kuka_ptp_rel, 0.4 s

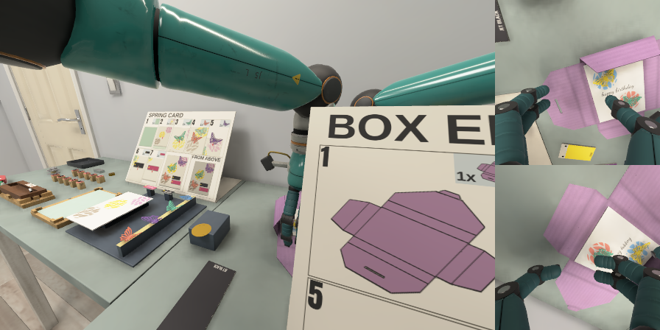R joints 80 61 -75 76 96 -72 -77, 551 -277 40, 0 13 -99, -31 94 13, 43, tips 0 -30 130, 12 29 131, -12 30 131. L joints 99 8 -82 63 -93 78 39, 461 -141 55, 3 -4 -100, 81 -59 5, 83, tips 0 51 145, 12 -49 146, -12 -49 147. Torso joints 467. Base. Camera 200 -9 261, 95 -9 -30, -10 -100 0

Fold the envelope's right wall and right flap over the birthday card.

R: PTP_REL {A1 -1.46, A2 2.45, A3 0.60, A4 2.75, A5 0.24, A6 1.37, A7 8.40}
R: GRIP(43.1)
L: PTP_REL {A1 -1.37, A2 -1.66, A3 -1.54, A4 0.00, A5 -1.14, A6 0.02, A7 16.42}
L: GRIP(82.6)
